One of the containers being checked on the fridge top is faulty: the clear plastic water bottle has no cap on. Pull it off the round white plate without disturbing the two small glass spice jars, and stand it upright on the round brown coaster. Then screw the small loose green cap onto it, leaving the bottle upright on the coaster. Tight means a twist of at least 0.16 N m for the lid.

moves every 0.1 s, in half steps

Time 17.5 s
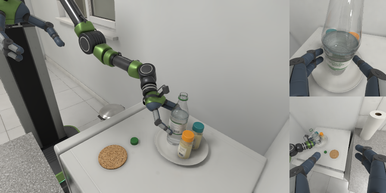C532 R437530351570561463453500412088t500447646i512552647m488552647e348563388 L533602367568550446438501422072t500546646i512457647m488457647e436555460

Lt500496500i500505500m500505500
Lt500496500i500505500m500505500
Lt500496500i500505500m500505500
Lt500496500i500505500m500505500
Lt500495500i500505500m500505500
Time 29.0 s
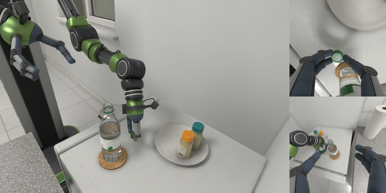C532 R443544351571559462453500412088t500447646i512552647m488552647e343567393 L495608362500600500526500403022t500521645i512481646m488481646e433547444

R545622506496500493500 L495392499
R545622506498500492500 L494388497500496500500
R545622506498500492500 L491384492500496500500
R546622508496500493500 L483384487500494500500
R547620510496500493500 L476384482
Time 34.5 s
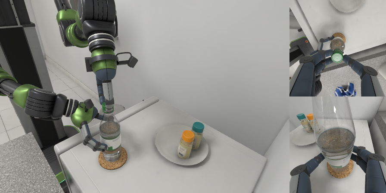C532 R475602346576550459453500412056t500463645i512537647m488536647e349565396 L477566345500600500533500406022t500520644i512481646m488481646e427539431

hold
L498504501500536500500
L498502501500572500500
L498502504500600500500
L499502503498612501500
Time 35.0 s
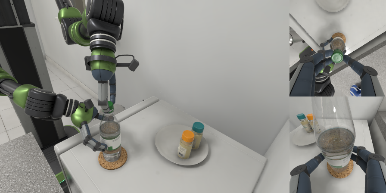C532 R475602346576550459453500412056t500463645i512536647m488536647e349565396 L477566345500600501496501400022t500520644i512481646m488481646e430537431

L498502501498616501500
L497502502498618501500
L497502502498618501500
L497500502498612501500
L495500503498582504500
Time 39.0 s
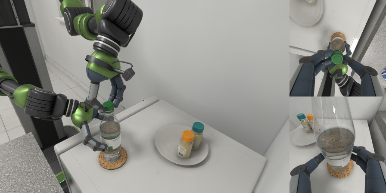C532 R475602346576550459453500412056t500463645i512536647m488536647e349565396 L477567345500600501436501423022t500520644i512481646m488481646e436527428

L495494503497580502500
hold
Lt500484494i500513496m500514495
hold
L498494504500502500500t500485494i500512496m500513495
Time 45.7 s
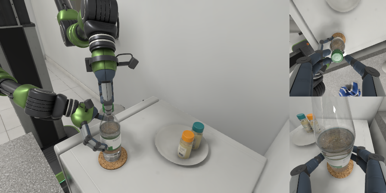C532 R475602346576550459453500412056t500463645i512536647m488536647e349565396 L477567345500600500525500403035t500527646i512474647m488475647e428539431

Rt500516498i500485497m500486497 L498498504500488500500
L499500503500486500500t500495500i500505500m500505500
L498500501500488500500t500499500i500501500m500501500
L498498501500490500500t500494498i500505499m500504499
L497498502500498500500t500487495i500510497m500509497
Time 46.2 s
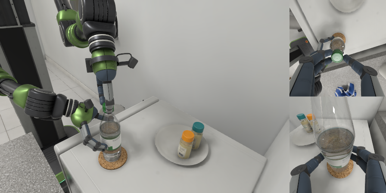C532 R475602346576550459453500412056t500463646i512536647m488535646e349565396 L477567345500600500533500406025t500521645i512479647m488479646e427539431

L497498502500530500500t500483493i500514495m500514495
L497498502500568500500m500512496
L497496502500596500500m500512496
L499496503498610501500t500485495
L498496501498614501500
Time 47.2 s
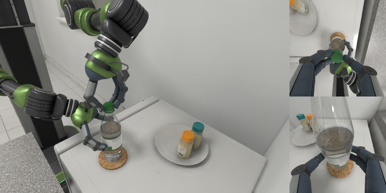C532 R475602346576550459452500412055t500463646i512535646m488534646e349565396 L477567345500600500422500438022t500519645i512479646m488481646e438520426

Lt500486495m500511497
Lt500487495m500510497
L497496502
hold
hold
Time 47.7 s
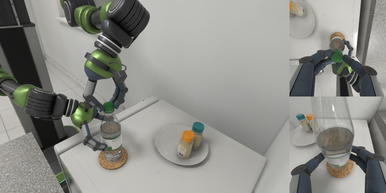C532 R475602346576550459452500412055t500463646i512535646m488534646e349565396 L477567345500600501419500441022t500520645i512479646m488481646e439518425

hold
Rt500509499i500493499m500494499 Lt500494498i500507498m500505498
R498496504t500501500i500499500m500499500 L498494504t500501500i500501500m500501500
R496494505t500498500i500501500m500501500 Lt500501500i500499500m500498500
R493494504t500497500i500502500m500502500 L498492504t500502500i500498500m500497500
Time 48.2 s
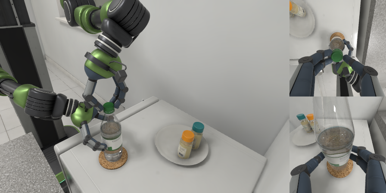C532 R475602347576550459453500412059t500461646i512537646m488535646e349565396 L477567345500600500419500441026t500522645i512477647m488479646e439518425

R490492506t500496500i500503500m500503500 L496488505497502499500t500503500i500497500m500496500
R483488507t500493500i500507500m500509500 L496482505496500498500t500508500i500493499m500491500
R471482514t500486499i500515500m500517500 L493470508493500495500t500516500i500485499m500484500
R459474521t500483499i500518500m500519500 L491458512489500493500t500519500i500481499m500482500
R445464529m500514500 L484448525483500491500i500487500
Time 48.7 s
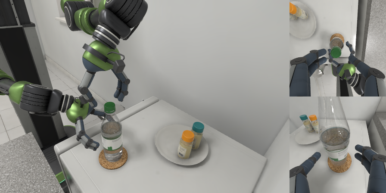C532 R470599349576550459453500412092t500445645i512554647m488553646e345568398 L476561346503600496419500441061t500539645i512461646m488462647e438522427

R435458535 L475444540480500489500t500508500
R426450540t500498500 L464442558475500484500m500497500
R421448543 L456444572472500484500
R415444545 L451446579471500482500
R418446543 L452450576472500484500
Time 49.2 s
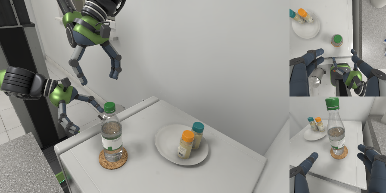C532 R455589357576550459453500412100t500441645i512558646m488558646e331574405 L469550358514596477419498442069t500544645i512457646m488458647e432542437

R440460532 L463464556481500488500
L480480533490500494500
R488492507
hold
hold
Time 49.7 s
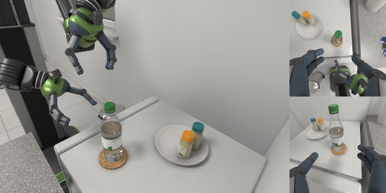C532 R449585360576550459453500412100t500441645i512558646m488558646e325576409 L466547363517594471419497442069t500544645i512457646m488458647e429549442

hold
hold
hold
hold
R498498501
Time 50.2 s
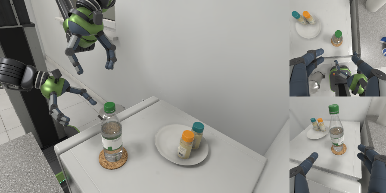C532 R449585360576550459453500412100t500441645i512558646m488558646e325576409 L466547363517594471419497442069t500544645i512457646m488458647e429549442

hold
hold
hold
hold
hold
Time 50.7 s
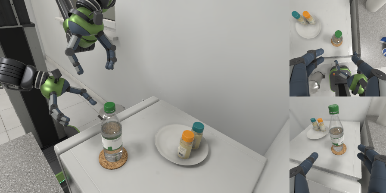C532 R449585360576550459453500412100t500441645i512558646m488558646e325576409 L466547363517594471419497442069t500544645i512457646m488458647e429549442

R499498503
hold
hold
hold
hold
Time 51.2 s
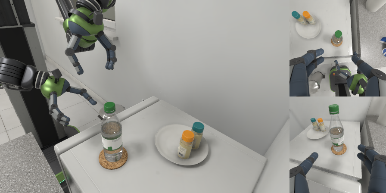C532 R449585360576550459453500412100t500441645i512558646m488558646e325576409 L466547363517594471419497442069t500544645i512457646m488458647e429549442

done
